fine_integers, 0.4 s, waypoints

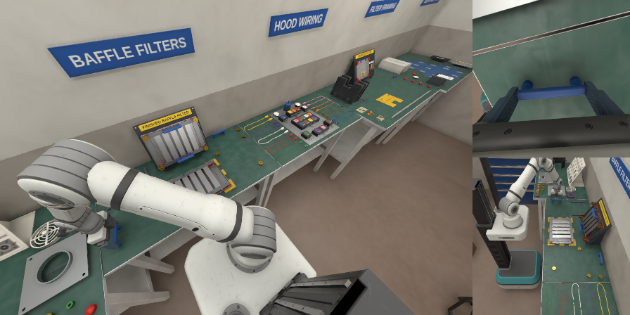R 430 441 35, 0 0 -100, 99 -15 0, 97. Base. Camera -12 107 769, 53 -36 -77, -56 -83 0
43038,44121,3528,23788,20514,-86,9676,0,0,0

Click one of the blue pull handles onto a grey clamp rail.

44127,40554,6738,22196,22338,-94,7982,3,-6,-8
